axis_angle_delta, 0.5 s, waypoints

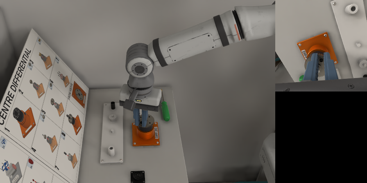R 596 -15 79, 0 0 -100, 97 -24 0, 10. Base. Camera 595 675 794, 1 -76 -65, -100 0 -2

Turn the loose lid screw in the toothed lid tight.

position: -0.3 0.0 0.0; rotation: 0.00 0.00 1.00 28.7
